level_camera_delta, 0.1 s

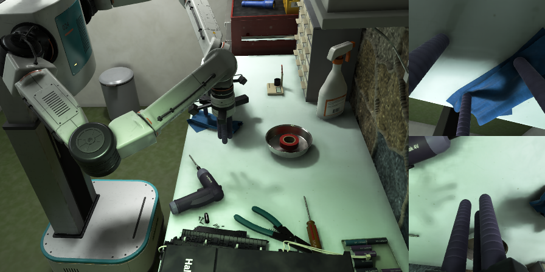R 12 707 912, 0 100 0, -82 0 57, 16. L 8 793 1182, 3 100 3, 46 2 -89, 104. Camera 808, -4 61 79, 100 7 0

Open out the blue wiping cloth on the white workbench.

R500499500 L503503496501528501501
